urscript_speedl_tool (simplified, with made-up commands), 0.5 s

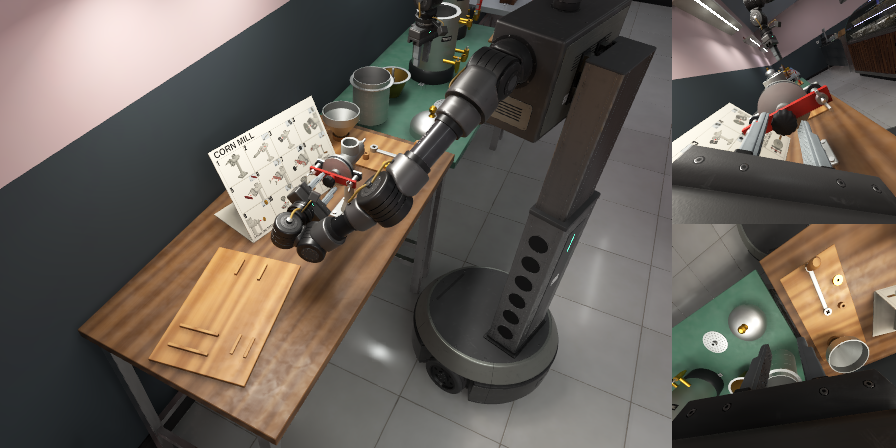R 280 832 1651, -1 100 0, -71 -1 -70, 36. L -31 935 1130, 48 0 88, 65 68 -35, 42. Base. Camera 1155, 0 69 72, 100 1 0

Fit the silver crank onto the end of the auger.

right: speedl(in_tool([0.000, 0.000, 0.000, 0.00, 0.00, 0.00]), a=5)
right: rq_move(171)
left: speedl(in_tool([0.031, -0.036, -0.105, 0.20, -0.19, 0.02]), a=5)
left: rq_move(158)
set_base([0.000, 0.000, 0.000])
